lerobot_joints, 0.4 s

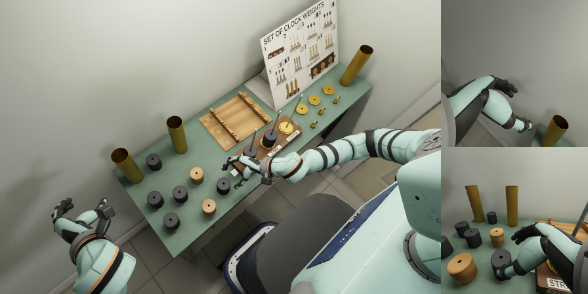R joints 23 33 -59 121 11 -66 125, 375 8 89, 12 69 -71, 98 -18 0, 58, tips 13 4 105, 20 74 106, 5 75 106. L joints 6 75 4 134 57 -81 143, 471 354 321, 62 -45 -64, -58 -81 0, 59, tips 13 -4 105, 20 -75 105, 5 -75 106. Torso joints 281. Base. Camera 186 235 866, 34 -31 -89, -65 -76 2
{"right_j1.pos": 22.9, "right_j2.pos": 33.1, "right_j3.pos": -59.1, "right_j4.pos": 120.6, "right_j5.pos": 11.5, "right_j6.pos": -66.0, "right_j7.pos": 125.3, "right_grip.pos": 72, "right_thumb_x.pos": 12.8, "right_thumb_y.pos": 3.7, "right_thumb_z.pos": 105.0, "right_index_x.pos": 19.8, "right_index_y.pos": 74.4, "right_index_z.pos": 105.6, "right_middle_x.pos": 5.5, "right_middle_y.pos": 74.9, "right_middle_z.pos": 105.6, "left_j1.pos": 6.4, "left_j2.pos": 74.7, "left_j3.pos": 3.8, "left_j4.pos": 133.7, "left_j5.pos": 57.4, "left_j6.pos": -80.6, "left_j7.pos": 143.0, "left_grip.pos": 73, "left_thumb_x.pos": 12.6, "left_thumb_y.pos": -3.8, "left_thumb_z.pos": 104.7, "left_index_x.pos": 20.2, "left_index_y.pos": -74.7, "left_index_z.pos": 105.4, "left_middle_x.pos": 5.3, "left_middle_y.pos": -75.2, "left_middle_z.pos": 105.7, "t1.pos": 281.1, "forward.pos": 0.0, "left.pos": 0.0, "turn_left.pos": 0.0}

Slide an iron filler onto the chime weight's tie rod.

{"right_j1.pos": 22.8, "right_j2.pos": 32.5, "right_j3.pos": -59.4, "right_j4.pos": 119.6, "right_j5.pos": 10.8, "right_j6.pos": -65.3, "right_j7.pos": 125.2, "right_grip.pos": 73, "right_thumb_x.pos": 12.8, "right_thumb_y.pos": 3.5, "right_thumb_z.pos": 104.9, "right_index_x.pos": 19.1, "right_index_y.pos": 74.3, "right_index_z.pos": 105.6, "right_middle_x.pos": 5.5, "right_middle_y.pos": 74.7, "right_middle_z.pos": 105.9, "left_j1.pos": 6.7, "left_j2.pos": 74.5, "left_j3.pos": 3.4, "left_j4.pos": 133.8, "left_j5.pos": 57.2, "left_j6.pos": -80.9, "left_j7.pos": 143.3, "left_grip.pos": 72, "left_thumb_x.pos": 12.6, "left_thumb_y.pos": -3.9, "left_thumb_z.pos": 104.7, "left_index_x.pos": 20.2, "left_index_y.pos": -75.6, "left_index_z.pos": 105.3, "left_middle_x.pos": 4.8, "left_middle_y.pos": -75.7, "left_middle_z.pos": 105.8, "t1.pos": 281.1, "forward.pos": 0.0, "left.pos": 0.2, "turn_left.pos": 0.0}
